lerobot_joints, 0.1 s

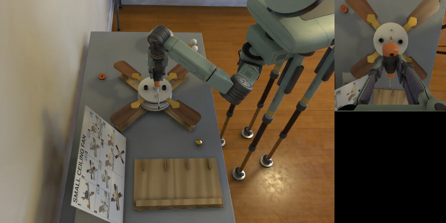R joints -46 114 69 90 58 104 53, 696 -67 1048, -4 -15 -99, -96 28 0, 32. Torso joints 586. Base. Camera 1072 823 2042, -27 -54 -79, -92 39 5
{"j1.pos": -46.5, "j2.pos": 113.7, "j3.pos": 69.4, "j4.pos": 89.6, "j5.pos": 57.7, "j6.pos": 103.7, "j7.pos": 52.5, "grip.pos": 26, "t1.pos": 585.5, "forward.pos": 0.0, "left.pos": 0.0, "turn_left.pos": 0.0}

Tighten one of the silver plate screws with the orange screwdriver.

{"j1.pos": -44.1, "j2.pos": 117.1, "j3.pos": 71.4, "j4.pos": 90.6, "j5.pos": 60.2, "j6.pos": 104.9, "j7.pos": 50.9, "grip.pos": 17, "t1.pos": 585.6, "forward.pos": 0.0, "left.pos": 0.0, "turn_left.pos": 0.0}
